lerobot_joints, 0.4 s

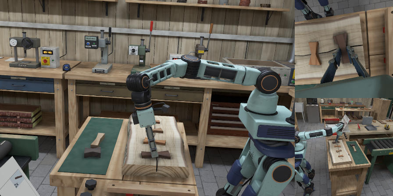R joints 2 82 81 63 113 -95 -129, 521 297 951, -26 -3 -97, -15 99 1, 24. Torso joints 421. Base. Camera 519 1350 1477, 3 -96 -29, -100 -5 6
{"j1.pos": 2.0, "j2.pos": 82.0, "j3.pos": 81.0, "j4.pos": 62.6, "j5.pos": 113.3, "j6.pos": -94.9, "j7.pos": -129.2, "grip.pos": 18, "t1.pos": 421.2, "forward.pos": 0.0, "left.pos": 0.0, "turn_left.pos": 0.0}

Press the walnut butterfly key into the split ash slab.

{"j1.pos": 1.7, "j2.pos": 82.2, "j3.pos": 80.8, "j4.pos": 62.2, "j5.pos": 113.3, "j6.pos": -95.0, "j7.pos": -129.2, "grip.pos": 0, "t1.pos": 421.1, "forward.pos": -0.1, "left.pos": 0.1, "turn_left.pos": 0.0}
